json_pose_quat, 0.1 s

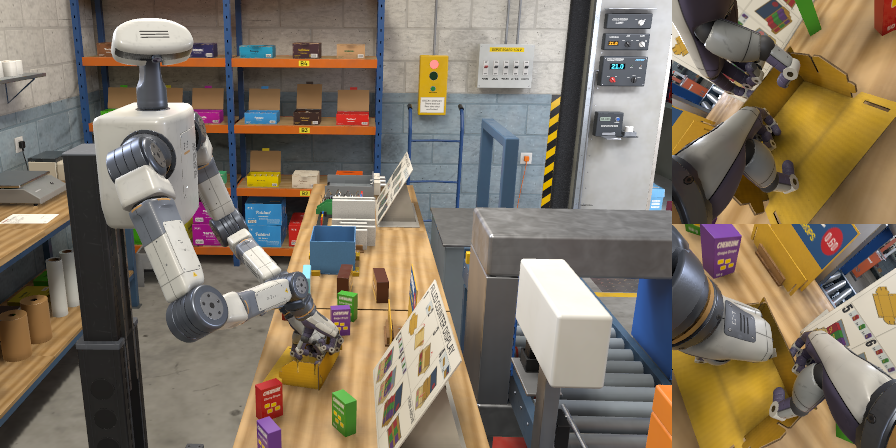R 444 -56 58, -13 -5 -99, 93 35 -14, 33, tips 15 14 108, 15 82 109, 6 44 74, -10 40 66, -21 39 60. L 416 10 -1, 1 -1 -100, -82 57 -1, 27, tips 16 -18 106, 16 -77 107, 6 -44 75, -10 -40 66, -22 -39 59. Base. Camera 500 -1611 890, -1 96 -29, 100 1 1
{"right": {"position": [0.444, -0.056, 0.058], "rotation": [0.037, -0.567, -0.821, 0.058], "gripper": 0.033, "thumb": [0.015, 0.014, 0.108], "index": [0.015, 0.082, 0.109], "middle": [0.006, 0.044, 0.074], "ring": [-0.010, 0.040, 0.066], "little": [-0.021, 0.039, 0.060]}, "left": {"position": [0.416, 0.010, -0.001], "rotation": [0.002, -0.466, 0.885, -0.006], "gripper": 0.027, "thumb": [0.016, -0.018, 0.106], "index": [0.016, -0.077, 0.107], "middle": [0.006, -0.044, 0.075], "ring": [-0.010, -0.040, 0.066], "little": [-0.022, -0.039, 0.059]}, "base": [0.000, 0.000, 0.000]}

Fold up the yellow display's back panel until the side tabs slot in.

{"right": {"position": [0.444, -0.055, 0.057], "rotation": [0.039, -0.565, -0.822, 0.058], "gripper": 0.030, "thumb": [0.015, 0.012, 0.112], "index": [0.016, 0.075, 0.112], "middle": [0.006, 0.044, 0.075], "little": [-0.022, 0.039, 0.060]}, "left": {"position": [0.414, 0.013, -0.009], "rotation": [0.001, -0.469, 0.883, 0.000], "gripper": 0.032, "thumb": [0.019, -0.016, 0.108], "index": [0.014, -0.082, 0.110], "middle": [0.006, -0.044, 0.074], "little": [-0.021, -0.039, 0.060]}}
